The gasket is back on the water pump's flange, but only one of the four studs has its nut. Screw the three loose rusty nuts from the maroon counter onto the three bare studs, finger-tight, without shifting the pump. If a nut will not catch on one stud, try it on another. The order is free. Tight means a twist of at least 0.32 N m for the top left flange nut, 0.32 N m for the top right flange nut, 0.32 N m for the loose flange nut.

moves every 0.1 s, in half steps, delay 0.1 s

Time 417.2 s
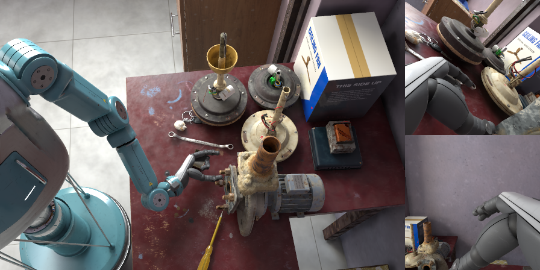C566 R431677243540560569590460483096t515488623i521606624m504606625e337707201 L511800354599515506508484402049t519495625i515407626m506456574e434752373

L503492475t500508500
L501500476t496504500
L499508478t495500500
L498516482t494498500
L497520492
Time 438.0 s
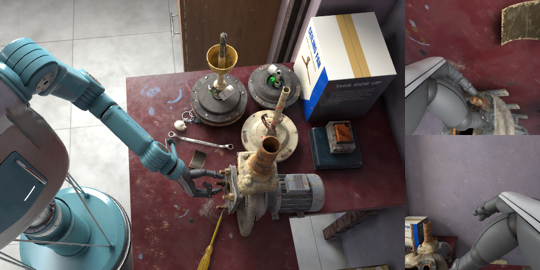C566 R431677243540560569590460483096t515488623i521606624m504606625e337707201 L512800339599515506508421561019t515477624i515430625m506456574e415751393

L502500500506500499500t500498500i500502500
L506500499t500497500i500504499m500500499
L508502499502500500500t500499500i500502500m501500500
Lt500498500i500503500
L502500500t500495499i500506499m500500497
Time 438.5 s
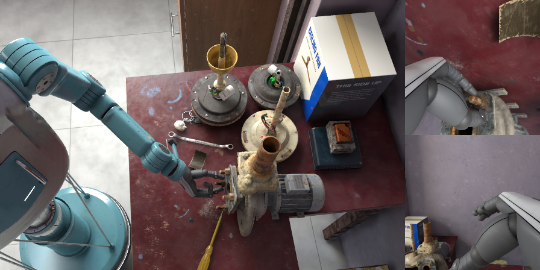C566 R431677243540560569590460483096t515488623i521606624m504606625e337707201 L513800339599514506508419558016t515475624i515432625m506456574e416752392

Lt500499500i500502500m499500500
Lt500495499i500505499m500500499
Lt500498501i500502501m500500502
Li500503501
Lt499498501i500503501
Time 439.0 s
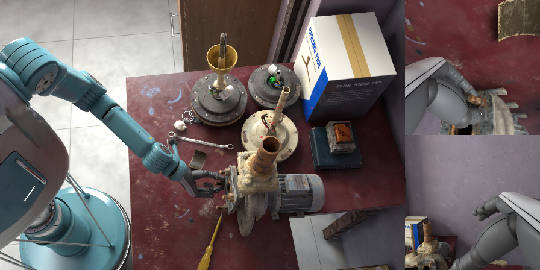C566 R431677243540560569590460483096t515488623i521606624m504606625e337707201 L513800339599514506508419558009t515470624i515437626m506456574e416752393

Lt500496500i500499500
Lt500497499i501504498
Lt500494498i501508497m500500497
L500500500508502501500
L500502500543506503500m500500497
L500502500579512505500m500500497
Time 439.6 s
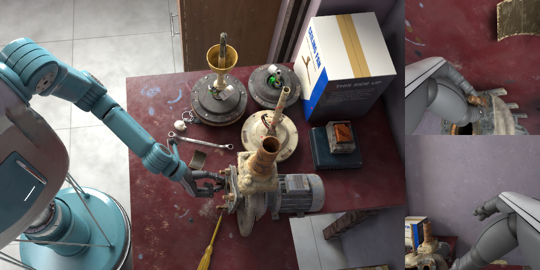C566 R431677243540560569590460483096t515488623i521606624m504606625e337707201 L513800339599514506510412547007t516469624i515439625m506456571e418752392

L500500500597514507500i501506499m500500497e547506456
L500500500601514506500m500500497
L500500502601514506500
L502498504601514506500t498495499m500500497
L502498502601514506500m500500497
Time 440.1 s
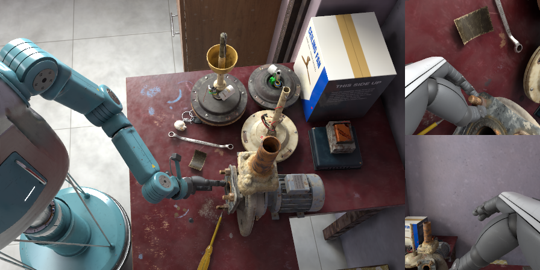C566 R431677243540560569590460483096t515488623i521606624m504606625e337707201 L513800339599515505516411457007t516469624i515439626m507456568e431753378

L502498500601514504500t499495499i501507498
L502498500601514504500m500500498
L502498500595514505500t498496499i501506498
L502496502559508503500t500499500i500503500m500500501
L502498500520504502500t502501500i500501500m500500501
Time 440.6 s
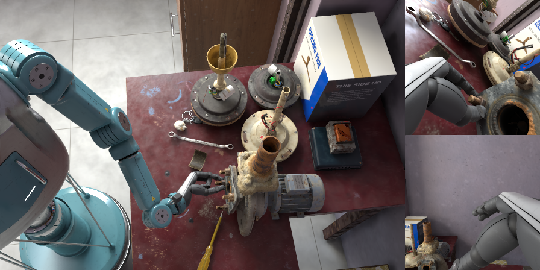C566 R431677243540560569590460483096t515488623i521606624m504606625e337707201 L513800340599515506510472405007t515469624i515438626m507456565e437751362

Lt502502500i500499500
Lt501503500i500498499
Lt501503500i500498500
Lt500506500i500493500m500500502
Li500491500m500501503
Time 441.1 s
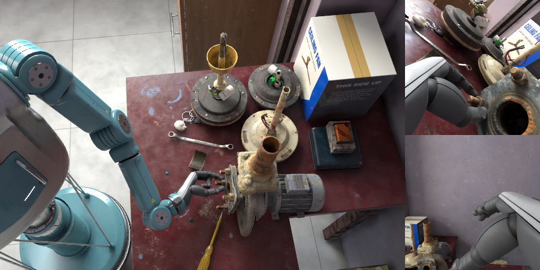C566 R431677243540560569590460483096t515488623i521606624m504606625e337707201 L513800339599515505509473404012t517473624i515435626m507456566e437751362

Lt499504500i500491500m500502504
L500502500i500495500m500502504
Lt499501500i500501500m499500505
L494500499
L490500499494498499500
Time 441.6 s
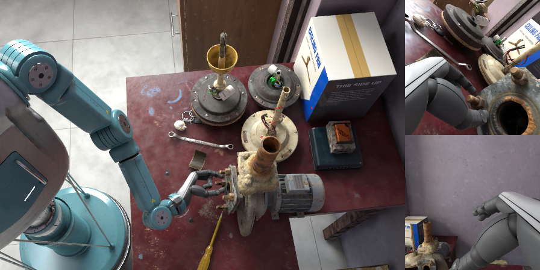C566 R431677243540560569590460483096t515488623i521606624m504606625e337708201 L513800339599515505509473404019t515477624i515428626m506457573e437751362

L492500501464494498500
L498500500429490496500m500499501
L500500502413488494500e475508557
L500500500411486495500
L500500500411486496500
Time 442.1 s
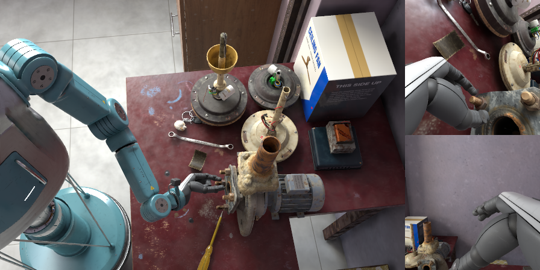C566 R431677243540560569590460483096t515488623i521606624m504606625e337707201 L512800339599515506515423438019t515477624i515429626m506457574e432753373

L500500500411486495500
L500500500411488495500
L500500500411488495500
L500500500411488495500e456496552
L500500500417488496500
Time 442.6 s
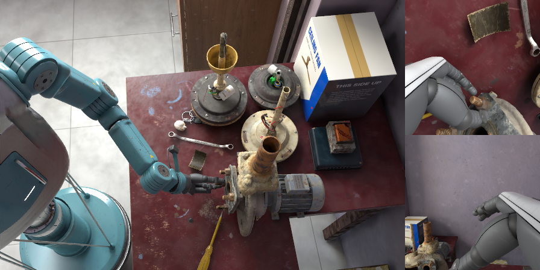C566 R431677243540560569590460483096t515488623i521606624m504606625e337707201 L512800339599514506513402517019t515477624i515429626m506457574e422752389

L500500500447492498500
L500500500482498498500
hold
hold
hold
hold
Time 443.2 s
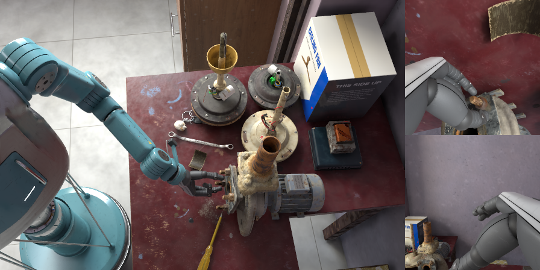C566 R431677243540560569590460483096t515488623i521606624m504606625e337707201 L512800339599514506511409540019t515477624i515429626m506457574e419752392

L500502500458494499500i500501500
L500500500421488495500
L504500502439490497500t500493499i500508499m500500499
L510500501478498499500t500499500i500502500m500500501
L510500499t501491498i501509498m500500499
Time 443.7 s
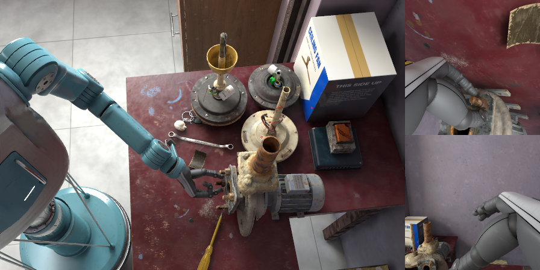C566 R431677243540560569590460483096t515488623i521606624m504606625e337707201 L513800339599515506506431572014t515473624i515433625m506457573e415751394

Lt500502500i500498500m500500501
Lt500500501i500501500
L502500500500500500500t499499501i499501501
L502500500
Lt500496500i500504500
Lt500495500i501505500
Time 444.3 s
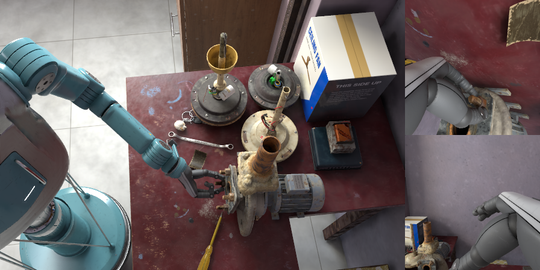C566 R431677243540560569590460483096t515488623i521606624m504606625e337707201 L513800339599515506506431572010t515471624i515436626m506457574e415751394

Lt500495500i501506500
Lt500501500i500505500
Lt501484495i502516494m500500499
Lt503468486i505530485m500500497
Lt506456476i509540475
